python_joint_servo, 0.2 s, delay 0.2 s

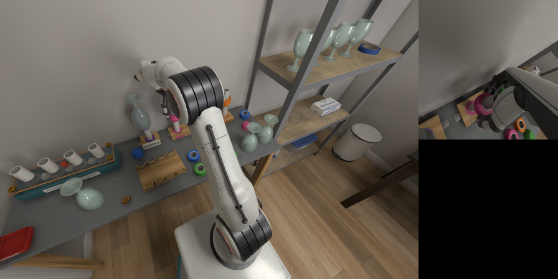R joints -6 32 81 -50 70 62, 733 -4 167, -8 13 -99, 48 -86 -15, 63, tips 22 23 177, 33 106 178, 9 107 178, -15 61 79, -31 60 72. Torso joints 460. Base. Camera 12 123 763, 58 -28 -76, -44 -90 0
arm.servo_j([-0.111, 0.558, 1.414, -0.873, 1.219, 1.078])
arm.gripper.move(0.063)
arm.move_thumb(0.022, 0.023, 0.177)
arm.move_index(0.033, 0.106, 0.178)
arm.move_middle(0.009, 0.107, 0.178)
arm.move_ring(-0.015, 0.061, 0.079)
arm.move_little(-0.031, 0.060, 0.072)
torso.move(0.460)
base.move(0.000, 0.000, 0.000)

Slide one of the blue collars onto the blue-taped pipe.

arm.servo_j([-0.111, 0.526, 1.358, -0.880, 1.312, 0.997])
arm.gripper.move(0.075)
arm.move_thumb(0.022, 0.018, 0.177)
arm.move_index(0.034, 0.114, 0.178)
arm.move_middle(0.009, 0.115, 0.178)
arm.move_ring(-0.015, 0.058, 0.088)
arm.move_little(-0.031, 0.058, 0.078)
